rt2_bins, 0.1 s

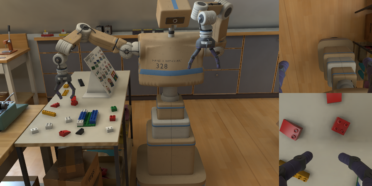R 237 -650 76, 0 0 -100, -5 100 0, 44, tips 0 -31 146, 0 30 146. L 388 128 292, 0 0 -100, 0 -100 0, 126, tips 0 75 146, 0 -74 147. Base. Camera 1656 -171 666, -93 -2 -38, -1 100 -3

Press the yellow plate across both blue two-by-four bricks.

0 128 128 128 128 128 128 162 128 128 128 128 128 128 128 128 128 128 128 128 0 128 128 128 128 128 128 128 128 128
